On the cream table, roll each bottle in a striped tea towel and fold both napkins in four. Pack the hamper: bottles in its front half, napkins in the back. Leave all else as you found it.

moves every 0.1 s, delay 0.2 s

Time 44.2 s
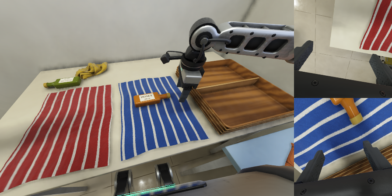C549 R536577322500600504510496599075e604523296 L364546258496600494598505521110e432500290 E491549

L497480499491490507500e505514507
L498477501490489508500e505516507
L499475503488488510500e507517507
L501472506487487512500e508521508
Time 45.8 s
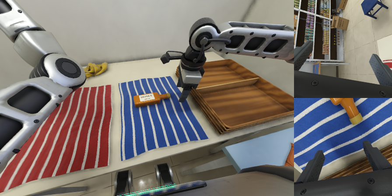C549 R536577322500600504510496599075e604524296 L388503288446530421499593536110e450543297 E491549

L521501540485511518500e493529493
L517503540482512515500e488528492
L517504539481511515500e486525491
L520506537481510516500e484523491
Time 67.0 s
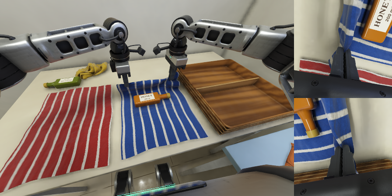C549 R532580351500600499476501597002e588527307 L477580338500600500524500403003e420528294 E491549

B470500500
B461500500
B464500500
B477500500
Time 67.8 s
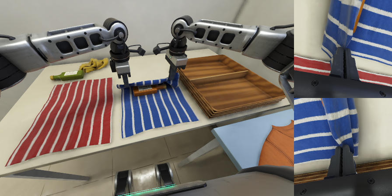C549 R532580351500600499476501597002e588527307 L477580338500600500524500403003e420528294 E491549

hold
hold
R500500500502500500500 L500500500501501501500
R500500499504500501500 L501500499503502501500
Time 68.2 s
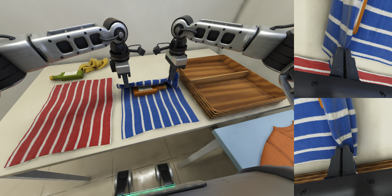C549 R532580351500600499476501597002e588527307 L477580338500600500524499403003e420528294 E491549

R501501498506500502500 L501501498506503502500
R501501498508500502500 L501502498508505503500
R502501498511500503500 L501502498510506504500
R502502498513500503500 L502501498511507504500
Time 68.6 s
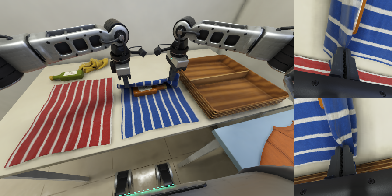C549 R532580351498600508476492597002e592527305 L477580337497600508519508402003e418528293 E491549

R502502497513500503500 L502501497512507504500
R501502497513500503500 L502502497513507504500
R502503496513500503500 L502503497513506505500
R502503496513500503500 L502504496513505505500
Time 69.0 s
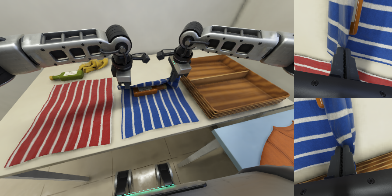C549 R533581350493596528477471593002e600528300 L478581336493596527508527404003e416526292 E491549

R502504496513500504500 L502505495513504505500
R501505495513500504500e509505492 L502506495513504505500e499525500
R501506494514500503500 L502506495513503505500e498546499
R501506494513500503500 L500506495513501504500e500545497
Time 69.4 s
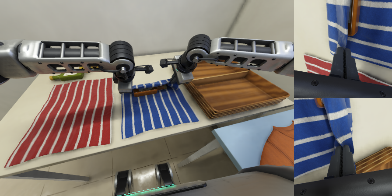C549 R533583348489588546479452585002e606531295 L479583334489588546498546411003e415531292 E491549

R502506495511500503500 L501505495512501504500e503533497
R502504496510500503500 L502504496511501504500e503526497
R501503496507500502500 L501503497508501503500e503516498
R500502497505500501500 L501502498505501501500
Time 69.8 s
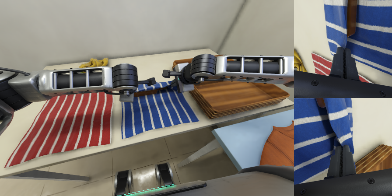C549 R534585345485577562482437575002e611534290 L479585332485578561493561421003e416546291 E491549

L500501499e501504499
L500501499501500501500e500505499
Le501502500
L500500500500500500500
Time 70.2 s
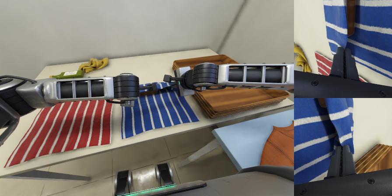C549 R534586344484574565482433572002e612535289 L479586331484574565492565424003e416549290 E491549

hold
hold
hold
R501501500 L500501499500501501500
R501503499501500500500 L500503499
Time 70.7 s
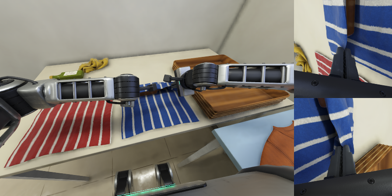C549 R534586344484575565482433572002e611535289 L479586331484574565492565424003e416549290 E491549

R501504498 L501504498500502502500
R500505497501500501500 L501505497499503502500
R501505497502500501500 L501505497499503502500
R501505497 L501505497499503502500
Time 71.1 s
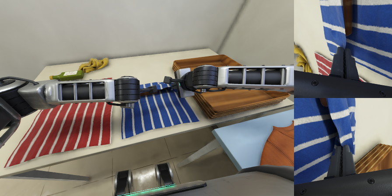C549 R534587344484574566483432571002e612536288 L480587330484574565488564424003e416549290 E491549

R501505498501500500500 L501504497500502502500
R501503498 L500503498500501502500
L500502499
hold
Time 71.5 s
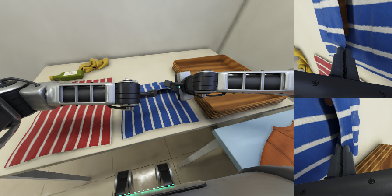C549 R535589343483572567483431570002e612537287 L480589329484574565484563424003e417550290 E491549

R500501500
hold
R500500500
R500499500500500500506 L500500500500500500510
R500499501 L500499500500500500506
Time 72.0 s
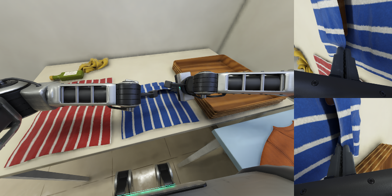C549 R535589343483572567483431570002e612538287 L480589329484574565484563424003e417550290 E491549

R500499501500500500511 L499499501500501500506
R499498502 L499498502
R499497502500500500512 L499497502500500500519
R499497503 L500497503
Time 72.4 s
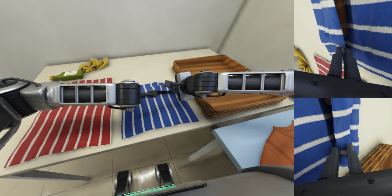C549 R535589343483572567483431570017e612537288 L480589330484574565483563424018e416549290 E491549

R500498503501500500506 L500498503500500500506
R500498502 L500498502
R500499501 L499498501
hold
